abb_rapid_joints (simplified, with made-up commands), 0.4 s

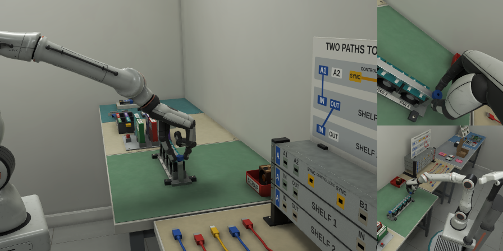R joints 11 -1 117 -8 29 -6, 618 -88 101, 4 0 -100, 98 -21 4, 8, tips 19 45 177, 23 86 178, 9 63 99, -14 59 88, -31 58 80. Torso joints 407. Base. Camera 120 -1239 530, 41 88 -25, 90 -43 -4
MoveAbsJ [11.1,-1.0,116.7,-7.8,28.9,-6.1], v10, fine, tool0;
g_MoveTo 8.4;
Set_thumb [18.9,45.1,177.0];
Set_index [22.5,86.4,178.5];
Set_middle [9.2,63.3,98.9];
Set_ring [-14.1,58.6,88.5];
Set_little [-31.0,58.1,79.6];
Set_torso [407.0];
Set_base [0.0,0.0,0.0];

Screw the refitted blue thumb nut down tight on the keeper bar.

MoveAbsJ [11.1,-1.0,116.7,-8.0,28.9,-5.9], v10, fine, tool0;
g_MoveTo 14.3;
Set_thumb [13.4,42.0,176.5];
Set_index [29.1,89.8,177.9];
Set_middle [9.2,63.2,98.9];
Set_little [-30.4,58.1,79.2];
